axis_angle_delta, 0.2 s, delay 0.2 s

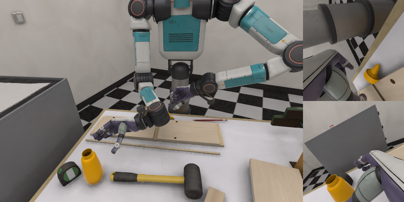R 524 -235 127, 79 -45 -42, -50 -87 1, 93, tips 15 -10 122, 21 103 119, 4 105 123, -13 105 119, -28 102 98. L 180 -27 80, 43 -72 -55, 90 35 24, 40, tips 15 -7 122, 15 -88 122, 6 -36 87, -8 -31 79, -18 -32 71. Camera 933 46 555, -84 -20 -50, -20 98 -5

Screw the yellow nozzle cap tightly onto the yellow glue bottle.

right position: 0.0 0.0 0.0; thumb: 0.0 0.0 0.0; index: 0.0 0.0 0.0; ring: 0.0 0.0 0.0
left position: -0.3 -0.2 -0.3; rotation: -0.51 -0.79 -0.34 0.7; gripper: 4.0; thumb: 0.0 0.1 0.0; index: 0.0 0.0 0.0; middle: 0.0 0.0 0.0; ring: 0.0 0.0 0.0; little: 0.0 -0.1 0.1
